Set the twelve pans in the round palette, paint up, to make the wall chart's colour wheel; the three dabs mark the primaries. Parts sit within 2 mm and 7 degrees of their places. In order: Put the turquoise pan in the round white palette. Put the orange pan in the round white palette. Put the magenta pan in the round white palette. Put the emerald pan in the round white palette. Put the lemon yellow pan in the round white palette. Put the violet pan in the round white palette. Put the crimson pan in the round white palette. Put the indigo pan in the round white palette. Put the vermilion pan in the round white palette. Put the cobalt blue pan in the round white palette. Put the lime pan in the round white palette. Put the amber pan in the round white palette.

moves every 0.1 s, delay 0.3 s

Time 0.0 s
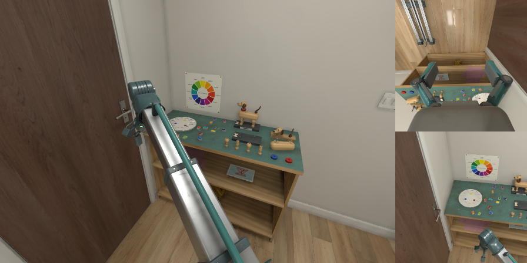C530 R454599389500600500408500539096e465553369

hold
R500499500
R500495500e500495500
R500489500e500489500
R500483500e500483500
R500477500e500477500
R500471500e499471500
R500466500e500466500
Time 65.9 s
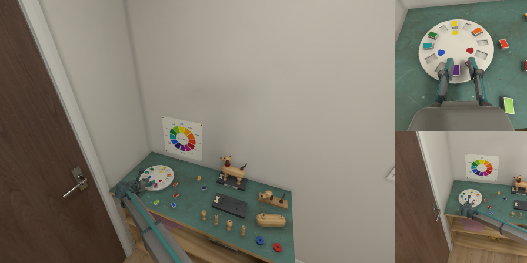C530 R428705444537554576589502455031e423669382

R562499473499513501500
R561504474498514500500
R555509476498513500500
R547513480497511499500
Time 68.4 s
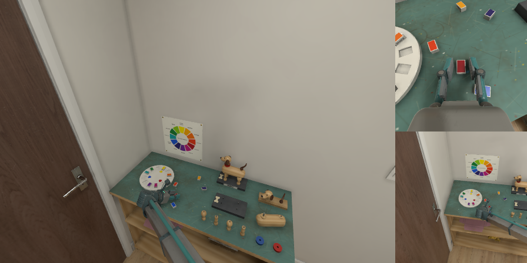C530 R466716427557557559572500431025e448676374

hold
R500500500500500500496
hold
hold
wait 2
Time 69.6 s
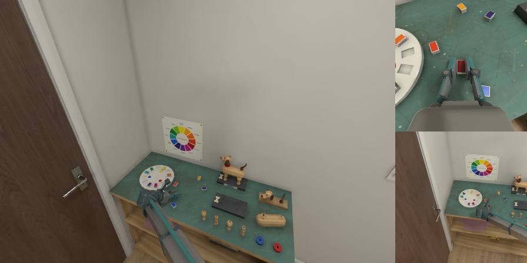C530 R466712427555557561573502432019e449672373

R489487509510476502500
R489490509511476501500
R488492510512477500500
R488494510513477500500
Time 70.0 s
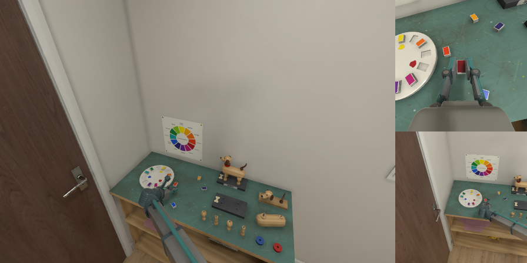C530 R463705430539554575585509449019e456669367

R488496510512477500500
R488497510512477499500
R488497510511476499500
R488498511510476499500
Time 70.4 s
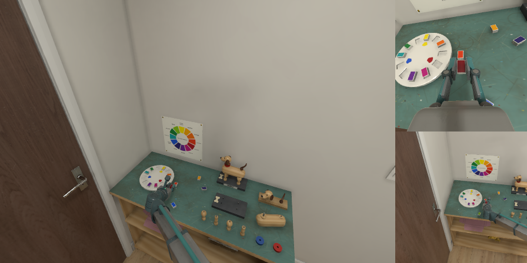C530 R459703433518543588595514474019e463672362

R488499511508475499500
R488499512506475498500
R487500513503474497500
R487501513501474496500
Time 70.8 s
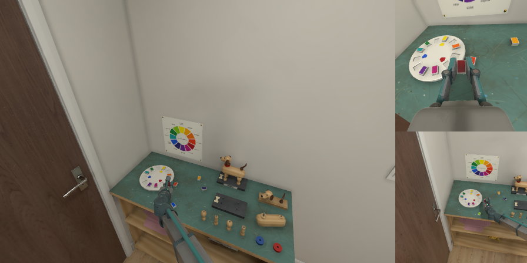C530 R455702437494532595599515501019e472677363

R487502514500474496500
R487502514499475495500
R487502515497477494500
R487503514494479493500
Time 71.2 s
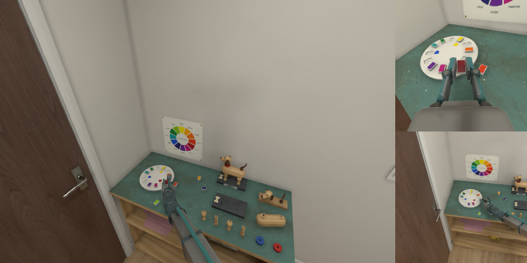C530 R451702441469529590595511529019e481678369

R488505513491483490500
R490508511489487488500
R491509509489492487500
R493511509489495486500
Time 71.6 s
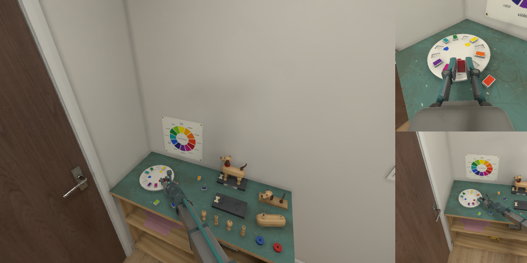C530 R447702446449535579585507552019e485675380

R494514507491498488500
R496516505493500491500
R498512503
hold
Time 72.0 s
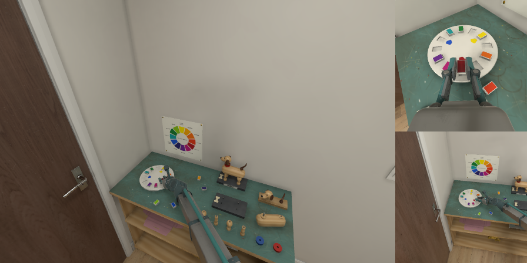C530 R444706449447551568580502560019e482670388

R499502500499500499500
hold
hold
R500500500
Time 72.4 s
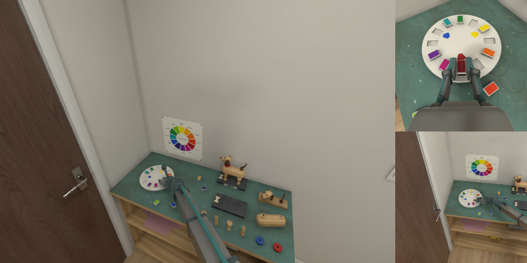C530 R443709450451557566580500560019e480671390

R500502500
R500505500
R500508500
R500509500
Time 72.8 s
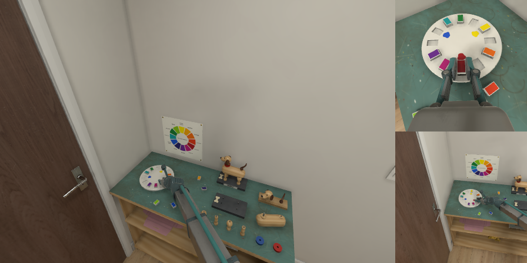C530 R443709450451558565580500560019e480671390

R500509500
R500507500
R500505500
hold
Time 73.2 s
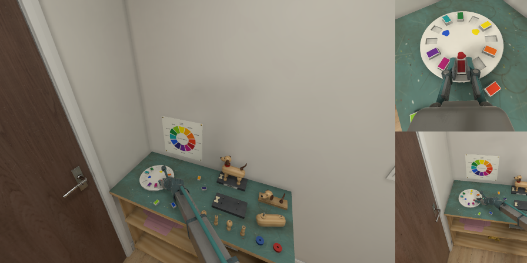C530 R443712450451558565580500560019e480673390

R500502500
hold
hold
R500500500500500500512
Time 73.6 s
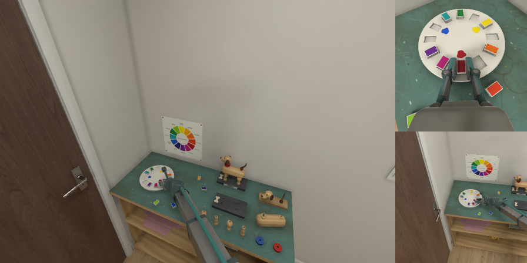C530 R443713450451558565580500560019e480674390

hold
hold
hold
hold
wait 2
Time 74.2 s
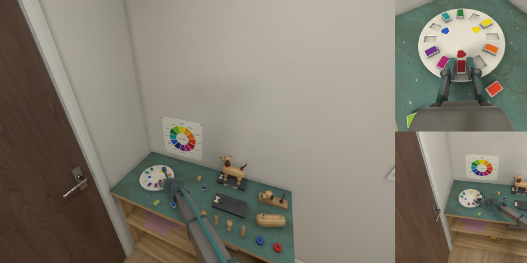C530 R443713450451558565580500560032e480674390

hold
R501491499501500500500
R506482499502501501500
R521474497503503501500
R539473495502506501516
R555476493502509501500
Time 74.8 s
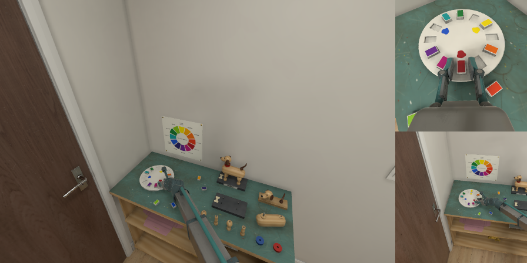C530 R443711449451557566580500560031e481672389

R565481492501511501500
R570488492501512501500
R572493492501512500500
R573497491500512500500
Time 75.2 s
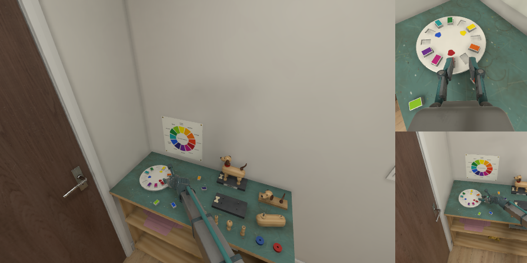C530 R458703447456555571585500553044e492666384

R573499491500513500500
R573502491500513500500
R572505492500513500500
R568509493499512500500
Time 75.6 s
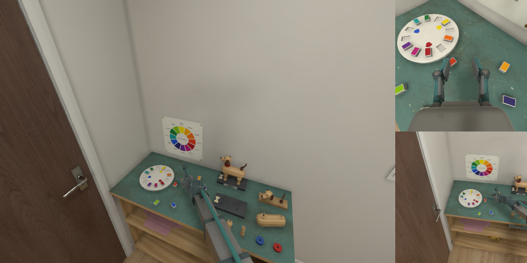C530 R481701445465554576591500541047e508665378

R560512494499511500500
R545516495498508499500
R529517496498506499500
R516513498
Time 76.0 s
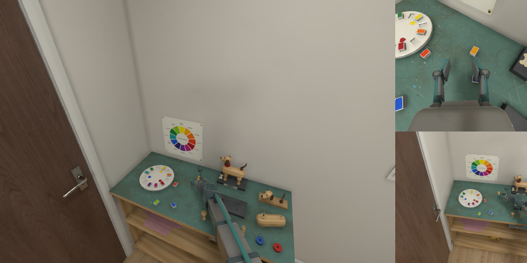C530 R504704442476555580596500529047e522666373

hold
hold
R500501500
hold
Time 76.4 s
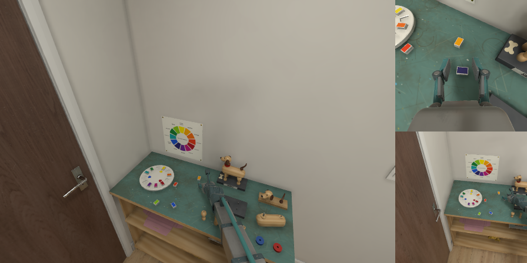C530 R511708441480556580597500524047e526669372

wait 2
R500508500
R500515499
R500520499
R500519500
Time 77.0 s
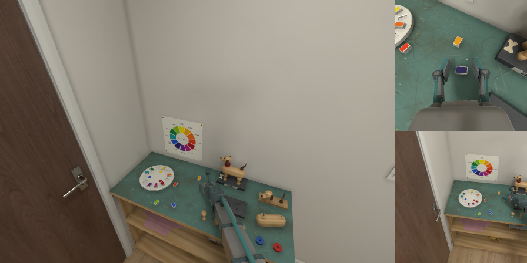C530 R511708441480556580597500524047e526670372

R500514500
R500509500
hold
hold
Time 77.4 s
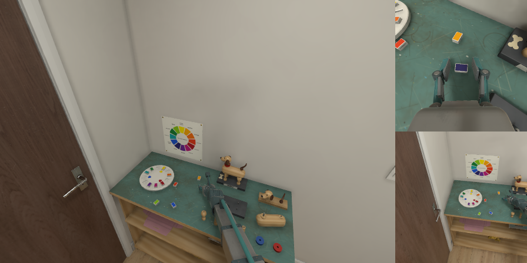C530 R511714441480556580597500524047e526675372

hold
R500500500500500500480
hold
hold
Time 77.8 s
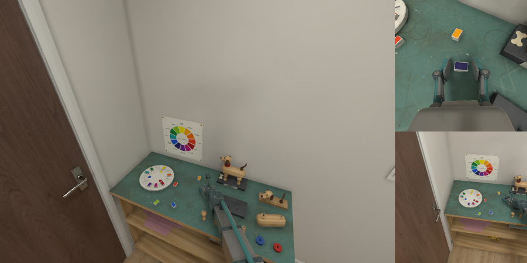C530 R511716441480556580597500524047e526676372

hold
hold
hold
hold
R500500500500500500495
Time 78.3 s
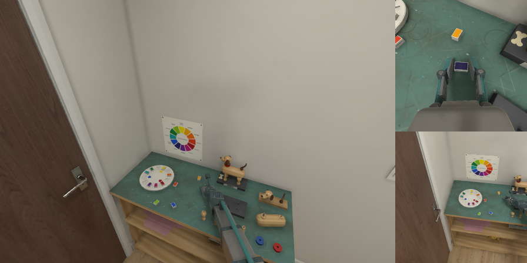C530 R511716441480556580597500524031e526676372

hold
hold
hold
hold
R499491500501500500500
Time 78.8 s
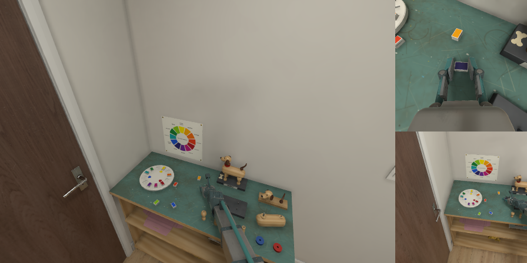C530 R511716441480556580597500524031e526676372

R496482500502499500500
R482474502502497500500
R465472504503495500500
R448475507502492500500
R439480508502490500500
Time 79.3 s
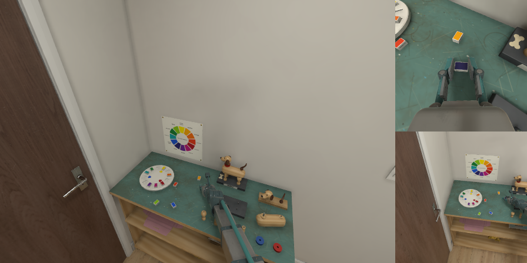C530 R510711441480555581597500525031e525673371

R433485509501489501500
R431488509501489501500
R430492509500489501500
R429494508500489500500
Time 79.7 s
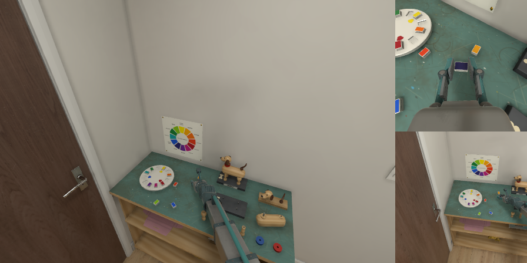C530 R492704444472554580594499534031e513667375

R429495509500489500500
R430496509500489500500
R430497509500489500500
R430499509500489500500
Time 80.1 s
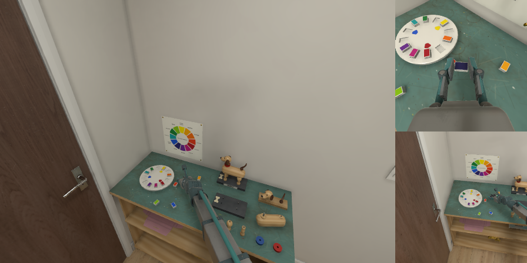C530 R469702447463553576590499545031e498666380

R430501509499489500500
R429502509499489500500
R430504509499490500500
R431507509499490500500
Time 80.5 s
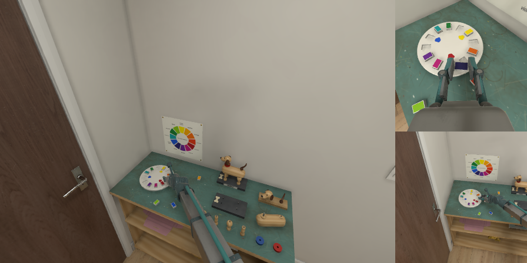C530 R447701450454554571584499555031e482665387

R436510508499491500500
R444514507499492500500
R459517505498494499500
R475518503
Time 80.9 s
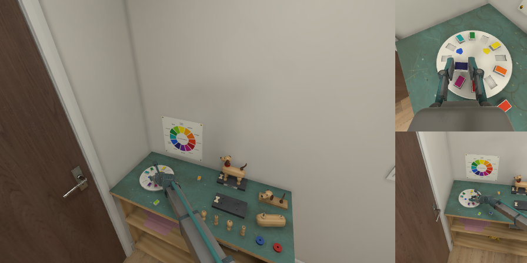C530 R424703453447555565577499564031e466667394

R488514502
hold
hold
hold
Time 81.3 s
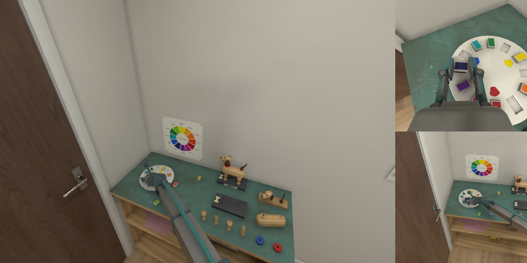C530 R414709454444556561574500568031e457671398

hold
R501504499
R501507498500499500500
R501509498
R500508499
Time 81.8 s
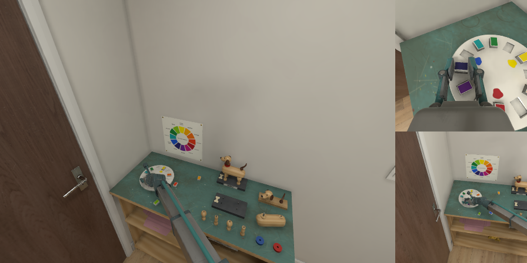C530 R413709454444556561574500568031e457672398

R500507500
R500505500
R500504500
hold
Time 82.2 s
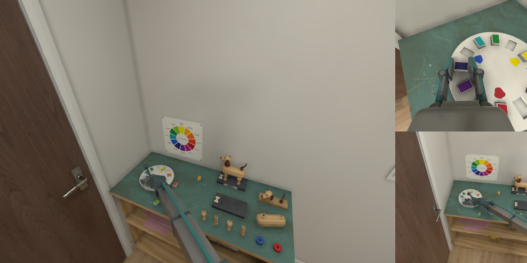C530 R414712454444556560573500568031e457674398

hold
R500501500500500500511
hold
hold
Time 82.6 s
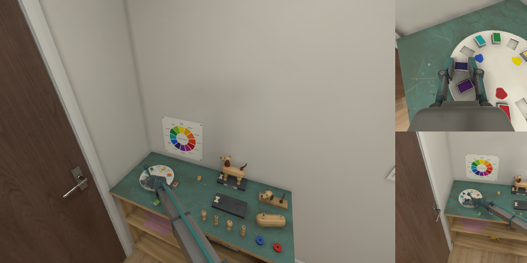C530 R414713454443556560573500568031e457675398

hold
hold
hold
hold
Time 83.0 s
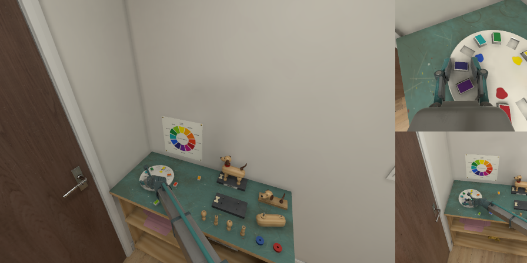C530 R414713454443556560573500568042e457675398

hold
R501491500
R504482499501499500500
R517473499501496499500
R533471498500493498505
R549475497499489497500
R560480497498487497500
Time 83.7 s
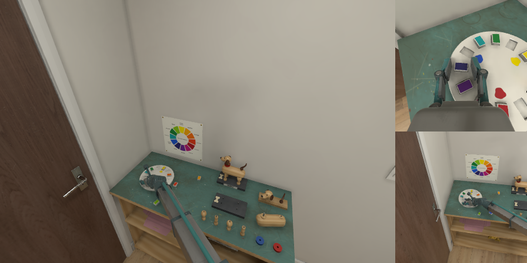C530 R414710454443556560573500569042e459671398

R565487496498484497500
R567493496498483498500
R568499495499482500500
R567503496500482502500
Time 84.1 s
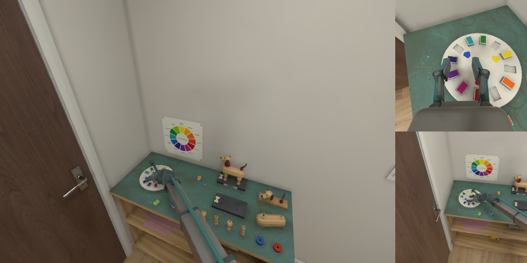C530 R429702453439558553564498577047e477664401

R562508496501483503500
R554513497501486504500
R539517497500490503500
R525518498499493502500
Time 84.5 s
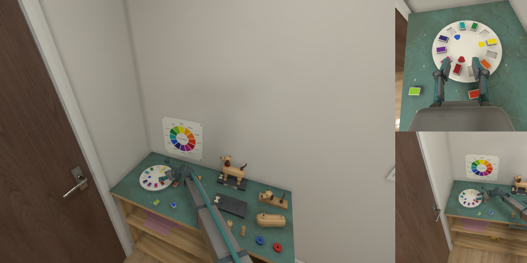C530 R451702451429559539548499588047e501664406

R512513499
hold
hold
hold
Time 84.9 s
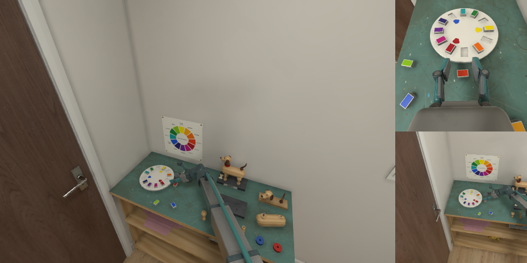C530 R464707450423556531538500593047e512670409

hold
R500509501501500500500
R500516501
R500521501
R500519500
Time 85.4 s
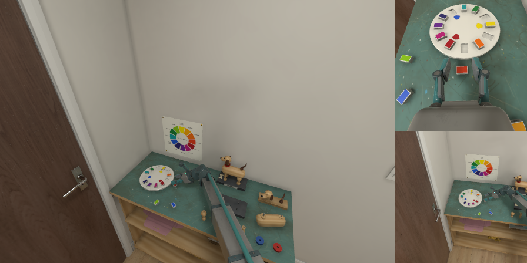C530 R465708450423556530537500593047e513670409

R500514500
R500509500
R500505500
hold
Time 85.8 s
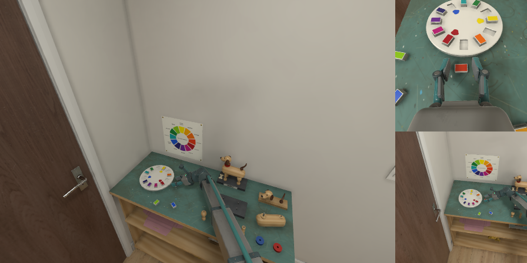C530 R465714450423556531537500593047e513676409

hold
R500500500500500500480
hold
hold
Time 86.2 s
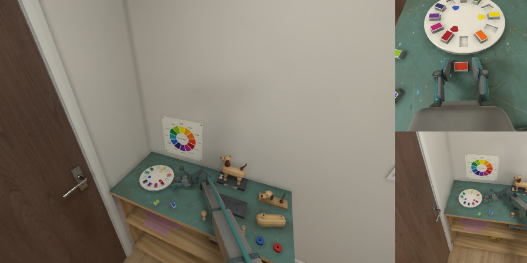C530 R465716450423556531537500593047e513677409

hold
hold
hold
hold
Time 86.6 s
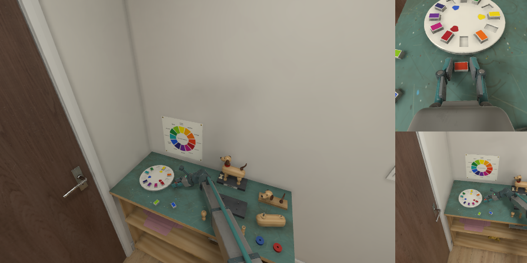C530 R464716450423556531537500593031e513677409

hold
R500490500501501501500
R500481500503502501500
R498474500505508503500
R496475500507514504500
R495479500508519506500
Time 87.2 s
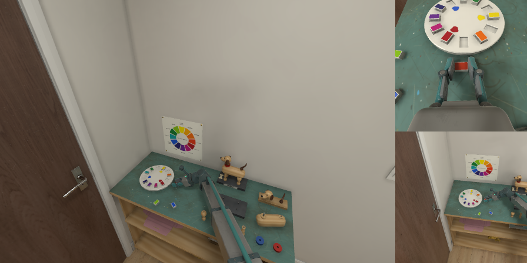C530 R465713451423555532538499593030e513675409

R495484501509521508500
R494488501509522509500
R493491502509522509500
R493493502508523509500
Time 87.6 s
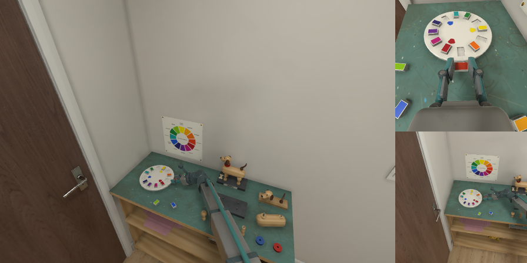C530 R463706451427548549553494585030e510673399

R493494502507523508500
R493495502506524508500
R492496502504524507500
R492497502502525506500
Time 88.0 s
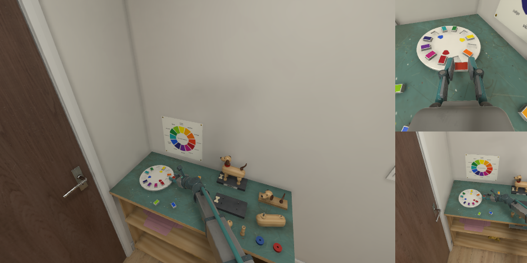C530 R461703451438536570573494568030e503676389

R491497503500525504500
R491498503499526504500
R491498504498525504500
R491499504497525504500
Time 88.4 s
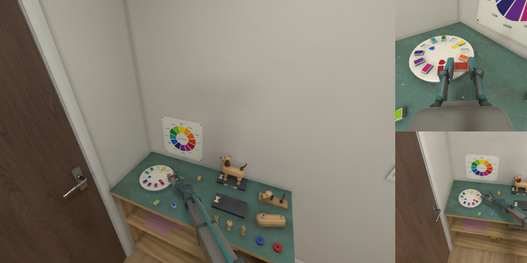C530 R458702452457529585589497546030e491678381

R491499504495525503500
R491500505493525502500
R491501505491524501500
R491503505489523501500
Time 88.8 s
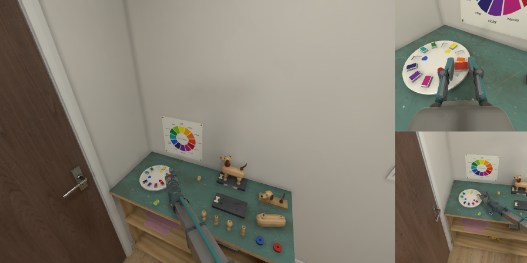C530 R455702454481530593598502519030e477677379

R491503505488522501500
R491505505487522501500
R491507505487522501500
R492509505488521500500
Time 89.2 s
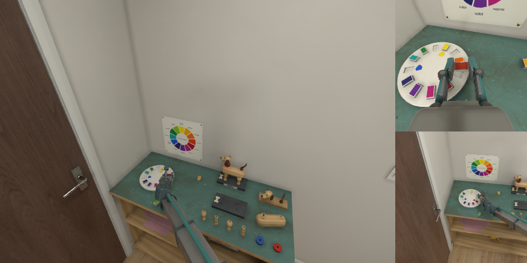C530 R453702456505540591600505493030e462673382

R492511505489519500500
R495515504492515499500
R496517503494510499500
R498514501497506499500
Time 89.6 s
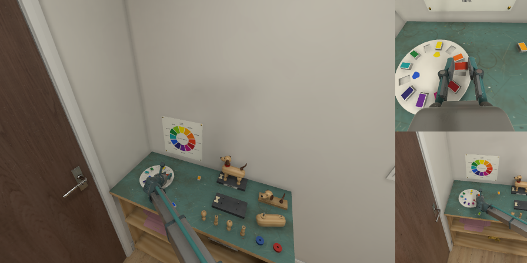C530 R450705457525552582595503469030e449670390

hold
hold
hold
hold
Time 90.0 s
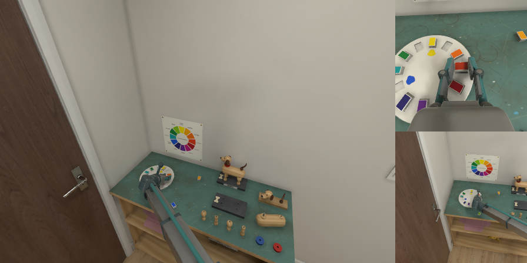C530 R449709458533556576592500461030e444672394

R500503501
R500507501
R500509501
R500509500
R500507500
R499506500
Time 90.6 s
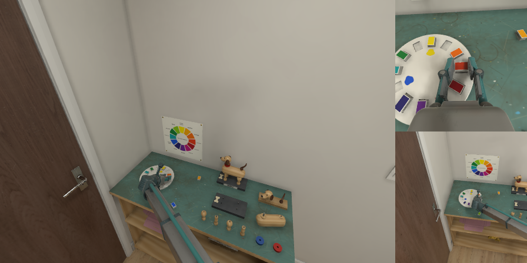C530 R449711458533556576592500460030e443673394

R499504500499500500500
hold
hold
hold
